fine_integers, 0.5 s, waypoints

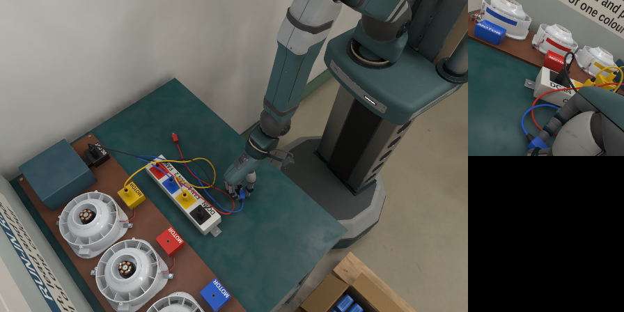R 538 73 15, 4 22 -98, 98 -19 0, 4, tips 17 32 125, 16 59 126, 7 43 71. Camera 793 427 914, -29 -44 -85, -83 56 -1
53834,7332,1489,-23023,-19059,-2598,439,1718,3191,12476,1563,5912,12557,667,4348,7077

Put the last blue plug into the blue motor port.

54178,7467,1497,-19551,-25618,1000,104,1537,3446,12491,1602,5688,12582,661,4340,7056
